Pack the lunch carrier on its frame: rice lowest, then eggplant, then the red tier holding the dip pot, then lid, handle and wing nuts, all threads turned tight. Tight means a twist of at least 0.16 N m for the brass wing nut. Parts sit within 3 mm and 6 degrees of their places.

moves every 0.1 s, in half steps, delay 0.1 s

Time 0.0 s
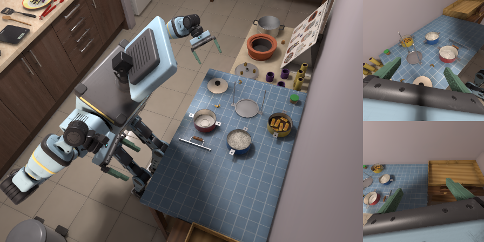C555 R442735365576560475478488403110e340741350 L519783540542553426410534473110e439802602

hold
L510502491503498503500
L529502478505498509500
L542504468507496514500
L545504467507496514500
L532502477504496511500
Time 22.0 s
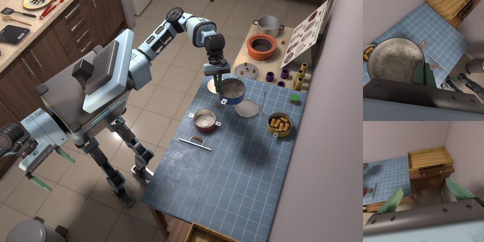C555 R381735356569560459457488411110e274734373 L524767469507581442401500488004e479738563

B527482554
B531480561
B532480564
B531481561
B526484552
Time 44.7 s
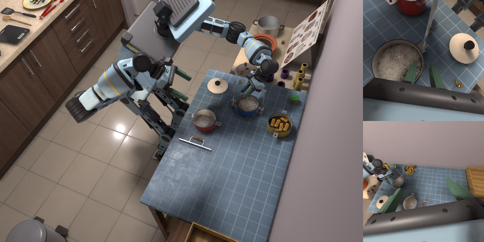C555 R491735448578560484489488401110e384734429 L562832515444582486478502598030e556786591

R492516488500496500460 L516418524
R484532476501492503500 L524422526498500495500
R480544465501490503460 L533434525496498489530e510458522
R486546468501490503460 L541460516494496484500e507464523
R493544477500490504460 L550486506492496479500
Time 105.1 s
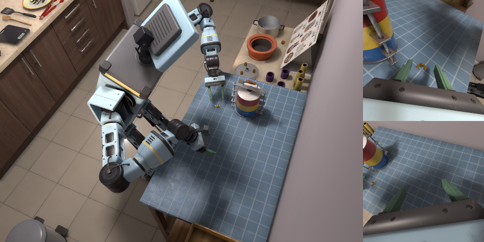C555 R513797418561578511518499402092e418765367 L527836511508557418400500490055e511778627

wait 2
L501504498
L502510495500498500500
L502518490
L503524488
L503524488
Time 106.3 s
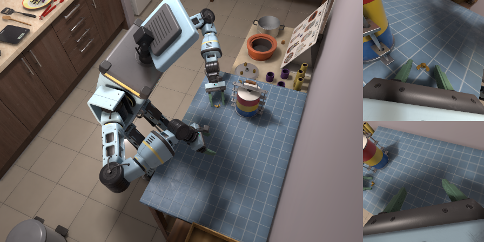C555 R513797418561578511518499402092e418765367 L527844507509557418401501489055e514785623

hold
L500500500500500500460
L500500500500500500460
L500500500500500500460
L500500500500500500466
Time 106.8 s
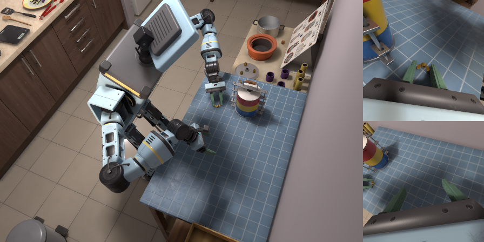C555 R513797418561578511518499402092e418765367 L527844507510557418401501489033e514785623

hold
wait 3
L500492500
L500482500500502500500
L500464500504506495500
L501444503508510491500
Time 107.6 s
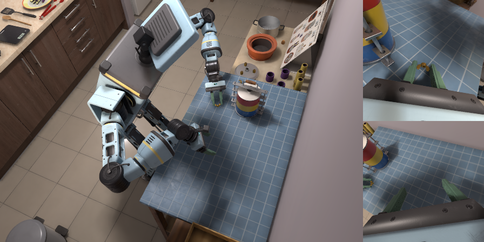C555 R513797418561578511518499402092e418765367 L527841507509557419401501490032e514784623

L502422501515516485500
L500406500523526477500e514444497
L498396504528532471500
L500390504531536470500
R500500500 L500388504531536470500
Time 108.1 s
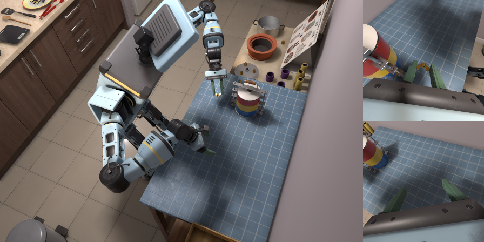C555 R513797418561578511518500402092e418765367 L527817508506571430403521514032e517771623

L503388503532536468500
L505388502532536468500
L508388501530536467500e530434452
L518400499530534467500e527430444
L536418494532534468500e526436440
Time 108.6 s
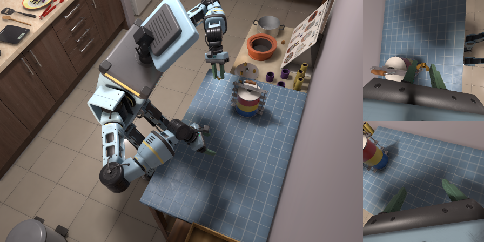C555 R513797418561578511518499402092e418765367 L528786509509586450425539553032e524756613

L564446484531534470500
L587472475529534469500
L605490470530534467500
L615498467530534465500e525482428
L618500464530534465500e521482428
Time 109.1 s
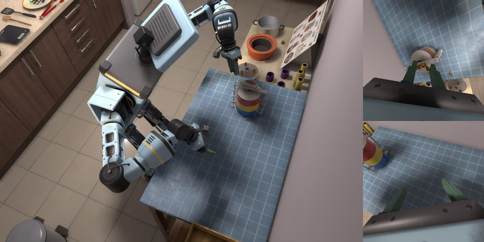C555 R513797418561578511518499402092e418765367 L549775503523593471460536584032e532745595

L616502465530534467500e517488431
L610508468530536467500e514494438
L602520471528536466500
L579542478528534466500
L554564487527530468500
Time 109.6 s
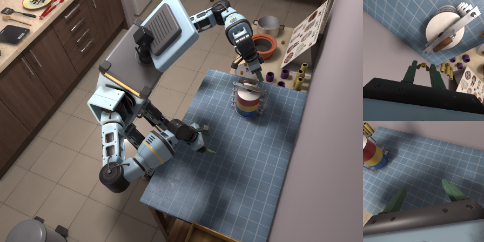C555 R513797418561578511518499402092e418765367 L578778494544589486500516599032e536742577

L530568491519524476500
L512564497512516483500
L503544499506508492500
L500522500
L500508500
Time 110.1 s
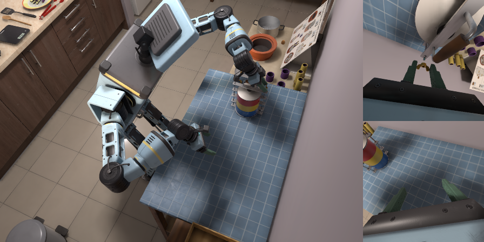C555 R513797418561578511518499402092e418765367 L584793493556582490517501599032e538748574

hold
hold
L500502500
L500504500501500498500
L500506500
L500506500
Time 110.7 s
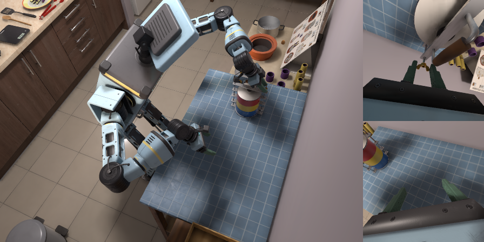C555 R513797418561578511518499402092e418765367 L584794493557582490517501599032e538749574

L500508500
L500510500
L500512500
L500512500
L500510500
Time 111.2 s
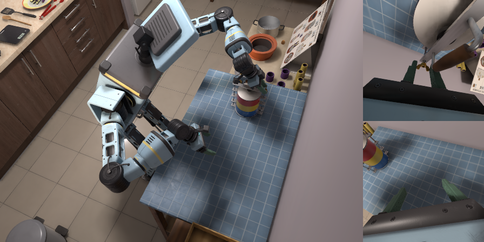C555 R513797418561578511518499402092e418765367 L584797493557582490517500599032e539750574

L500506500
hold
hold
L500502500500500500512
L499500497
L499500497501500507500
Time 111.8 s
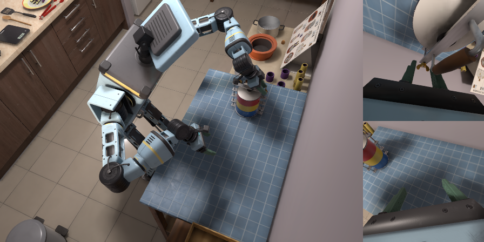C555 R513797418561578511518499402092e418765367 L584798493557582490517501599043e539751574

L500498500503500514500
L502500501505502524500
L502500501506502536500
L503500499508502543500
L501500498510502546500
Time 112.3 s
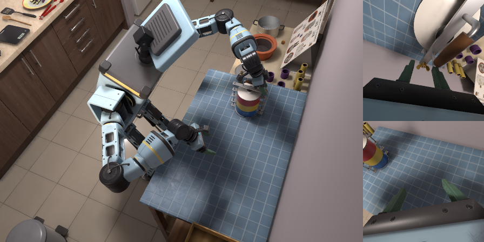C555 R513797418561578511518499402092e418765367 L584798493537593493518501598044e539750570

L500500500509502545500
L500498500507502540500
L502500501505500528500
L500500500504500517500
L500500500503500508500
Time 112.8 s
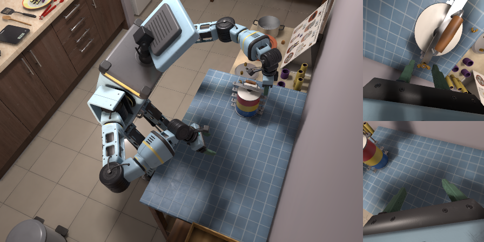C555 R513797418561578511518499402092e418765367 L584798492502600499519501598044e539752556

L500500500501500503500
hold
hold
L502500501501456498500
L502500501501412498500
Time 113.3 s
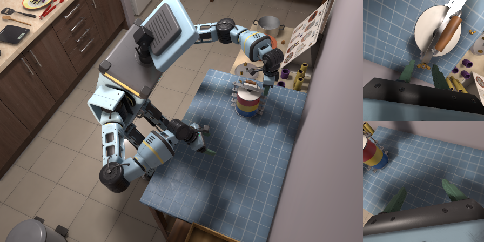C555 R513797418561578511518499402092e418765367 L584798492500600500515501599044e539753554

Re500498500 L500498500500398500500e497490501
L500498500498396499500
L500498500500396500500
L500500500500398500500
L500500500500396500500
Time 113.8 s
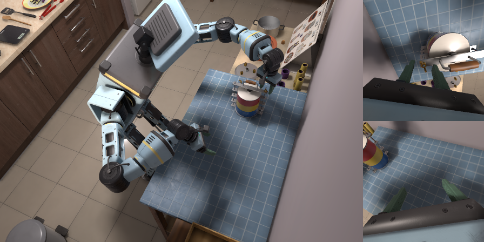C555 R513797418561578511518499402092e418765367 L584797492500600500427500568044e539751554

L500500500500396500500
L500500500501396498500
L500500500501398498500e498490499
L500500500498398499500
L500500500498396499500
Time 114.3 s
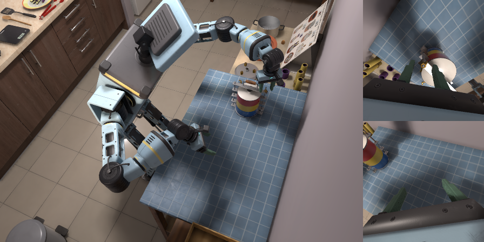C555 R513797418561578511518499402092e418765367 L584798492500600500401500485044e538750554

L501500503500396500500
L500498500500398500500
L500500500500396500500e498486495
L500500500500404500500
L500500500501440498500
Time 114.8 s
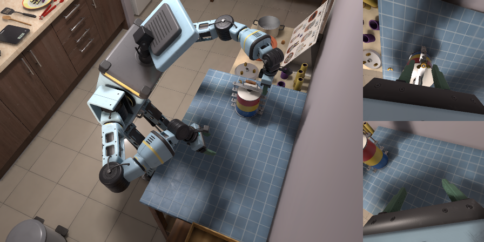C555 R513797418561578511518500402092e418765367 L585798492500600499467499406044e538748554

L500500500
L500500500500498500500
L500500500500500500460
L500500500500500500460
L500500500500500500460
